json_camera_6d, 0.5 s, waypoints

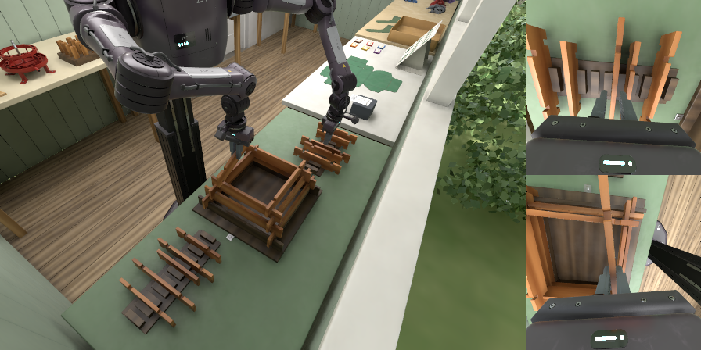R -94 -71 932, -6 68 73, -93 -31 22, 9. L 298 -161 1226, -5 68 73, -54 60 -60, 22. Base. Camera 850, 5 -68 -73
{"right": {"position": [-0.094, -0.071, 0.932], "rotation": [-0.375, 0.661, -0.650, -0.925, -0.312, 0.216], "gripper": 0.009}, "left": {"position": [0.298, -0.161, 1.226], "rotation": [0.843, 0.425, -0.331, -0.536, 0.598, -0.596], "gripper": 0.022}, "base": [0.000, 0.000, 0.000]}

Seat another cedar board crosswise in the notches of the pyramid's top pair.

{"right": {"position": [-0.082, -0.075, 0.963], "rotation": [-0.536, 0.593, -0.601, -0.842, -0.423, 0.334], "gripper": 0.000}, "left": {"position": [0.298, -0.160, 1.226], "rotation": [0.843, 0.422, -0.334, -0.536, 0.600, -0.594], "gripper": 0.022}, "base": [0.000, 0.000, 0.000]}
